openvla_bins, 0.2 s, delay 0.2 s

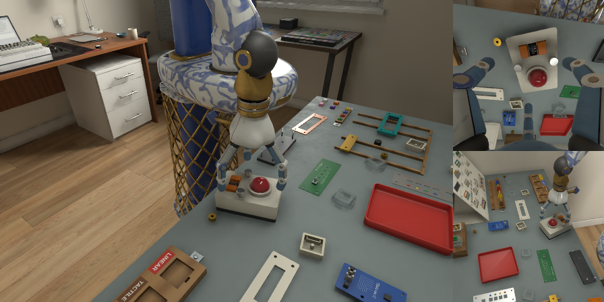R 50 49 605, 1 83 56, 86 -30 42, 122, tips 0 -69 147, 60 34 147, -59 34 147. Base. Camera 480, -2 -83 -56

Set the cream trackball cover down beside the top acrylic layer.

130 127 129 128 123 125 219 128 128 128 128 128 128 128 128 128 128 128 128
